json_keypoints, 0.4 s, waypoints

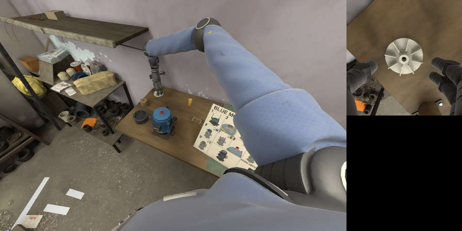R 1002 -189 53, 0 1 -100, -100 -9 0, 99, tips 0 -62 177, 15 60 178, -15 60 178. Base. Head -20 49. Camera 132 -31 708, 61 -22 -76, -34 -94 0
{"arm": {"points": [1001.8, -190.2, 172.5, 1061.6, -184.0, 52.7, 942.7, -194.3, 52.3], "thumb": [0.0, -62.0, 176.8], "index": [15.2, 59.8, 178.1], "middle": [-15.2, 60.0, 178.1]}, "base": [0.0, 0.0, 0.000], "head": [-0.345, 0.855]}

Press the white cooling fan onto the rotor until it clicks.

{"arm": {"points": [1003.1, -188.9, 142.0, 1063.1, -183.6, 22.3, 944.2, -193.0, 21.7], "thumb": [0.0, -61.7, 176.8], "index": [15.2, 60.2, 178.1], "middle": [-15.2, 60.6, 178.1]}, "base": [0.0, -0.1, 0.000], "head": [-0.343, 0.853]}
